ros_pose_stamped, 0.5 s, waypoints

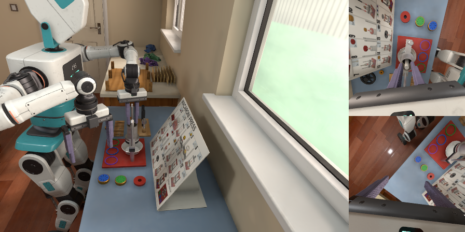R 343 -388 262, 0 0 -100, 73 68 0, 128. L 432 -69 204, 0 0 -100, -91 -42 0, 28. Base. Camera 596 -1013 786, 4 87 -49, 100 1 9
right_pose: {position: {x: 0.3432, y: -0.3877, z: 0.2623}, orientation: {x: 0.398, y: 0.917, z: 0.001, w: 0.002}}
right_gripper: {position: 0.1280}
left_pose: {position: {x: 0.4315, y: -0.0693, z: 0.2042}, orientation: {x: -0.841, y: 0.541, z: 0.001, w: 0.002}}
left_gripper: {position: 0.0277}
base: {forward: 0.0000, left: 0.0000, turn_left: 0.000}

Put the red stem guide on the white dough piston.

right_pose: {position: {x: 0.4047, y: -0.3441, z: 0.1782}, orientation: {x: 0.426, y: 0.905, z: -0.002, w: -0.001}}
right_gripper: {position: 0.0807}
left_pose: {position: {x: 0.4219, y: -0.0265, z: 0.2938}, orientation: {x: -0.857, y: 0.516, z: -0.001, w: 0.001}}
